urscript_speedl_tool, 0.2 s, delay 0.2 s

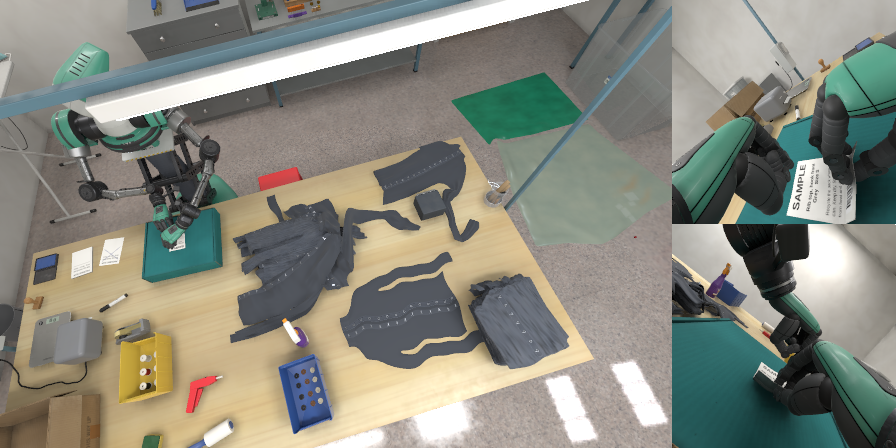R -911 1344 652, 23 80 -55, 30 -60 -74, 0, tips 15 42 124, 21 53 124, 4 53 124, -12 49 121, -27 52 110. L -897 1330 570, -32 91 -27, 69 42 59, 0, tips 21 -44 80, 17 -48 125, 6 -43 74, -10 -41 66, -22 -39 60. Base. Camera 1450, -7 90 44, 100 8 0

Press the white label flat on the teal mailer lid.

speedl(in_tool([0.000, 0.000, 0.000, 0.00, 0.00, 0.00]), a=5) # right
rq_move(255) # right
set_thumb([0.000, 0.000, 0.000]) # right
set_index([0.000, 0.000, 0.000]) # right
set_middle([0.000, 0.000, 0.000]) # right
set_ring([0.000, 0.000, 0.000]) # right
set_little([0.000, 0.000, 0.000]) # right
speedl(in_tool([-0.002, 0.028, 0.048, 0.00, 0.00, 0.00]), a=5) # left
rq_move(255) # left
set_thumb([0.000, 0.000, 0.000]) # left
set_index([0.000, 0.000, 0.000]) # left
set_middle([0.000, 0.000, 0.000]) # left
set_ring([0.000, 0.000, 0.000]) # left
set_little([0.000, 0.000, 0.000]) # left
set_base([0.000, 0.000, 0.00])
